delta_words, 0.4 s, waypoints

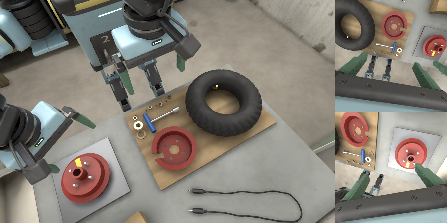R -228 402 141, 15 98 14, -59 20 -78, 110. L -36 313 261, 0 100 0, -87 0 -49, 110. Base. Camera 620, -3 87 49, 100 3 0

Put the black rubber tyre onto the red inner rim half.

R right 40 up 6 away 1 tipnear 9 ccw 6 tipleft 7 L right 0 B500500500
